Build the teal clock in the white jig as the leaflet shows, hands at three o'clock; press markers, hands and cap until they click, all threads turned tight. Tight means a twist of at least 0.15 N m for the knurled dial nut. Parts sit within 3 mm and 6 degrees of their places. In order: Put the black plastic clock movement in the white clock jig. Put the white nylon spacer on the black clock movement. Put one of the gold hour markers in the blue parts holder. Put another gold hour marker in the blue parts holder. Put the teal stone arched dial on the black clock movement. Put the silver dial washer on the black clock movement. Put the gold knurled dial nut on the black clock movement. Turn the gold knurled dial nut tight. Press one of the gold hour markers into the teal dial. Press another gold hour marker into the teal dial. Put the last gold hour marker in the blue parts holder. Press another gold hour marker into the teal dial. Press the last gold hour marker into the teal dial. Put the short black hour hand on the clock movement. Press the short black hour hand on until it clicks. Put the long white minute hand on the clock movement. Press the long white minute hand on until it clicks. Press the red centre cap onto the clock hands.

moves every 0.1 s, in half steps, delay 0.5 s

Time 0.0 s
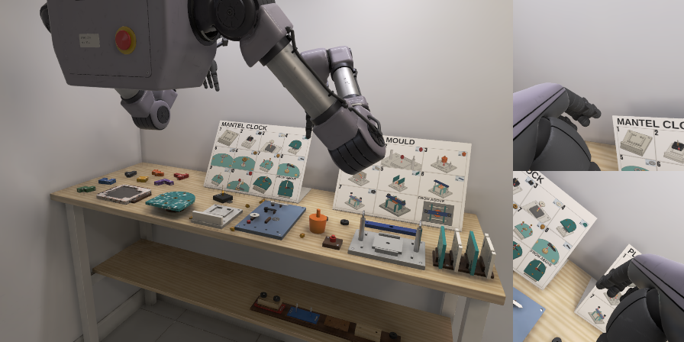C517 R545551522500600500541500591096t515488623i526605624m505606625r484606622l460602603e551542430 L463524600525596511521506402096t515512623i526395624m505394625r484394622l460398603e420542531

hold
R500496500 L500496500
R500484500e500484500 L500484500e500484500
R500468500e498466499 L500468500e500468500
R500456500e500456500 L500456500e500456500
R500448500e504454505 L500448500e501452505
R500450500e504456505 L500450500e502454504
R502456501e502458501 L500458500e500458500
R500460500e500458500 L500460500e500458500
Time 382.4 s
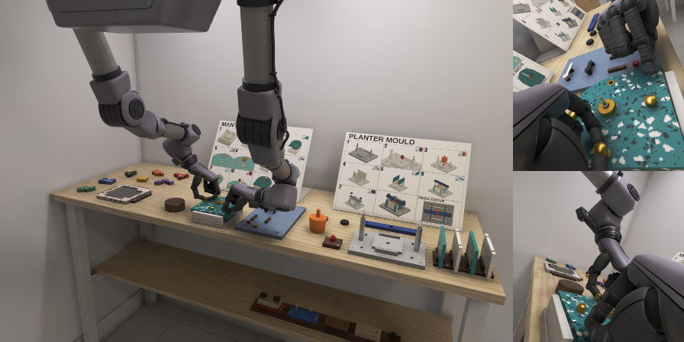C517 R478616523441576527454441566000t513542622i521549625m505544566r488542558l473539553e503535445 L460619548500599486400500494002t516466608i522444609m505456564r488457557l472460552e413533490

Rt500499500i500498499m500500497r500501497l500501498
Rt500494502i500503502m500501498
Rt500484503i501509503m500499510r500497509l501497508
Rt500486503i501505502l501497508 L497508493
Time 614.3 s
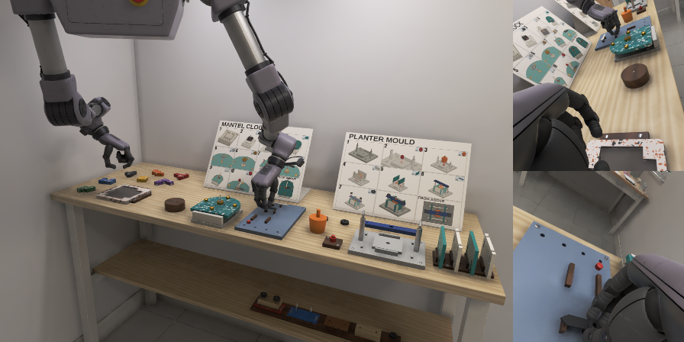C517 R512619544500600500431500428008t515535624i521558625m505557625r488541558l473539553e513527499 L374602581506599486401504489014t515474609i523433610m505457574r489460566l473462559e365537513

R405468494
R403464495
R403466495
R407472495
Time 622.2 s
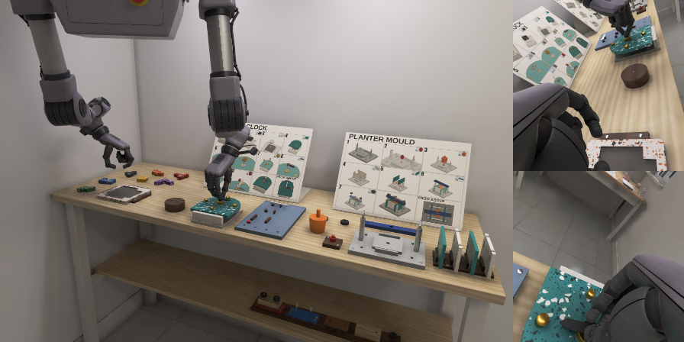C517 R472611542500600500436500424003t515536625i521556625m505553624r489540566l473538560e481535489 L374602581506599486401504489014t515474609i523433610m505457574r489460566l473462559e365537513

R501504498500510500500m500507504
R499504497500510500500
Rm500507504
hold
Rm500508504
hold
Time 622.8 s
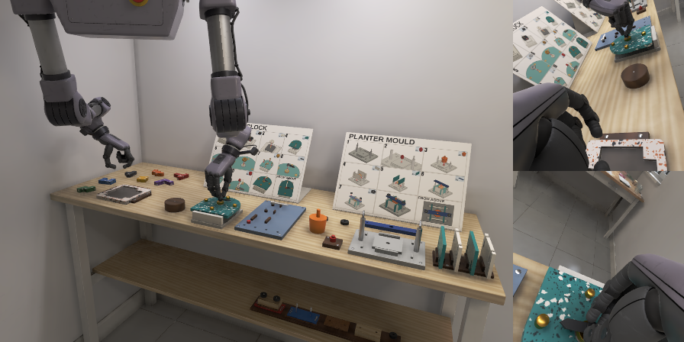C517 R473611542500600500432500427003t515538625i521556625m505554624r489540566l473538560e483535488 L374602581506599486401504489014t515474609i523433610m505457574r489460566l473462559e365537513

Rm500509504
hold
Rm500509505
R499508497m500510505
R500510496
R500512493
R500514493
Rm500511506
hold
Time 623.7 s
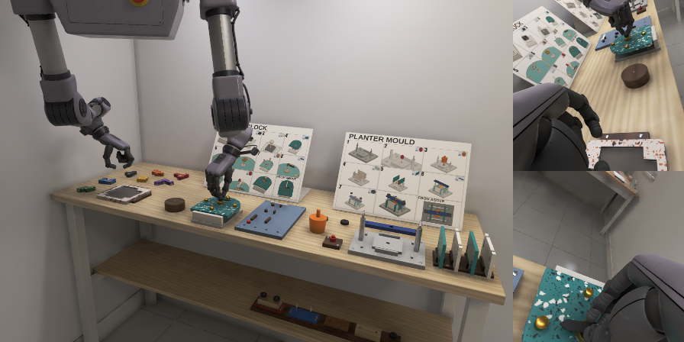C517 R473611542500600500430500428003t515538625i521556625m505555624r489540566l473538560e484535488 L374602581506599486401504489014t515474609i523433610m505457574r489460566l473462559e365537513

Rm500511505
hold
Rt500500499
Rm500512506
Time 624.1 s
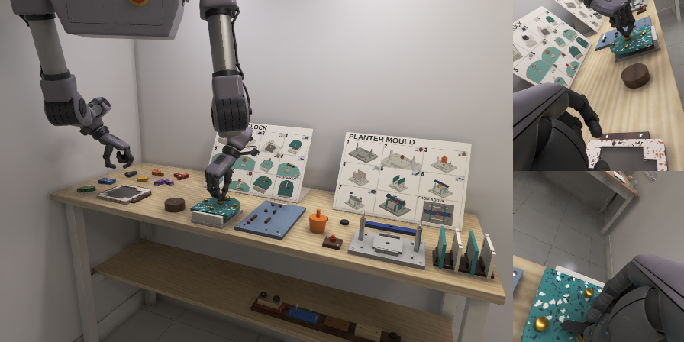C517 R472611541500600500430500428003t515538625i521556625m505555624r489540566l473538560e484535487 L374602581506599486401504489014t515474609i523433610m505457574r489460566l473462559e364537513

R501512494
R501516494
R503518495m500513507
R503518495t500502500i500499500m500504503
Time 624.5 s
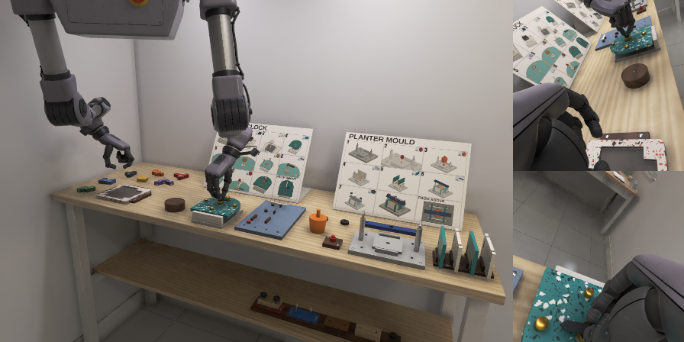C517 R472611541500600500430500428003t515537625i521556625m505555624r489540566l473538560e484535487 L374602581506599486401504489014t515474609i523433610m505457574r489460566l473462559e365537513

Rt500506498i500496499m500500501r500500498l500500498
Rt501509497i500495498m500498500r500500497
Rl500500497
Rr500500497
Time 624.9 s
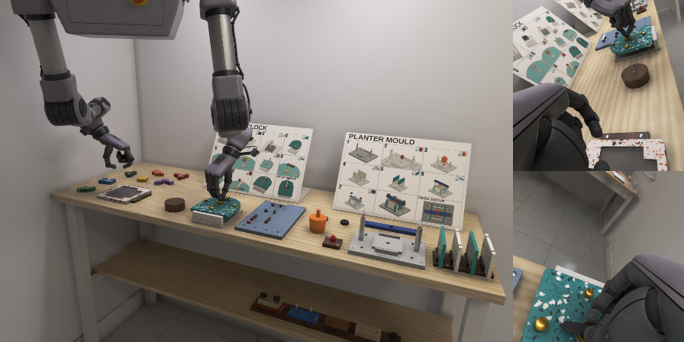C517 R472611541499600500430500428003t515537624i521556625m505554623r489540566l473538560e484534487 L374602581506599486401504489014t515474609i523433610m505457574r489460566l473462559e364537513

Rt501509497i500498499m500498501r500500497l500500498
Rt501511496i500497499m500498500l500500498
R503510499r500500497l500500498
R502504501l500500498
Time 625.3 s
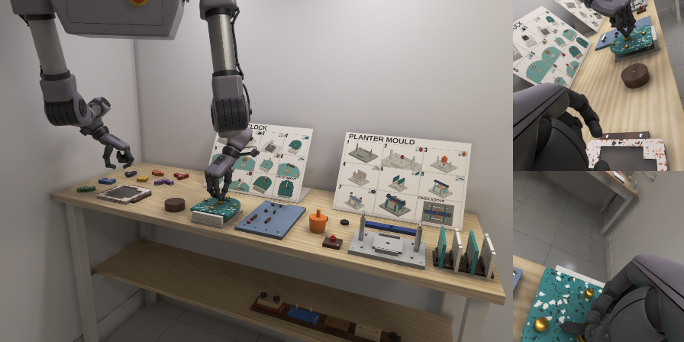C517 R472612541500600501430500428000t515540623i521552624m505553622r489540563l473538557e484535487 L374602581506599486401504489014t515474609i523433610m505457574r489460566l473462559e364537513

R501500503r500501497l500501498
R500496504
R500490504t501509497m500497500r500501498l500501498
R501486503t501505498i500497499m500498500
